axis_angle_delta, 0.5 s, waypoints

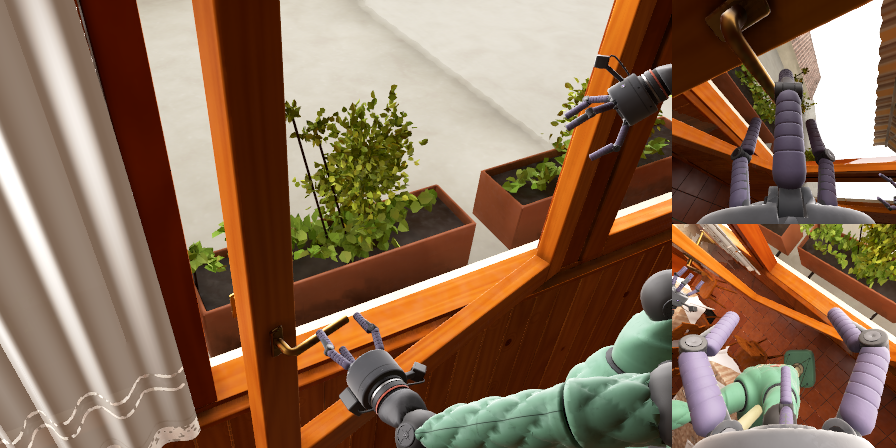R 298 -291 1662, 70 21 -68, 36 -93 9, 102. L 614 188 1472, 73 -67 -15, 15 -5 99, 70. Camera 411 828 2309, 24 -72 -66, -94 -33 1

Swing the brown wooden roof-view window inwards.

right position: -0.1 0.1 0.0; rotation: -0.38 -0.75 -0.54 0.1
left position: -6.1 3.8 1.1; rotation: -0.02 0.17 -0.99 0.2
